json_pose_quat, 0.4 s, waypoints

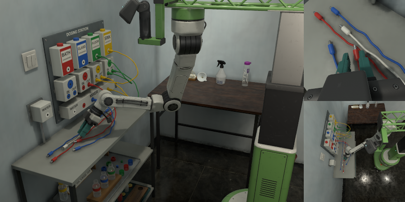R 839 158 51, 40 53 -75, 79 -61 -1, 23. Base. Camera -59 1290 842, 37 -84 -40, -92 -39 -2
{"arm": {"position": [0.839, 0.158, 0.051], "rotation": [0.160, -0.840, -0.409, -0.318], "gripper": 0.023}, "base": [0.000, 0.000, 0.000]}

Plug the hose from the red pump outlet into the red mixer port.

{"arm": {"position": [0.854, 0.169, 0.033], "rotation": [0.164, -0.831, -0.424, -0.321]}}
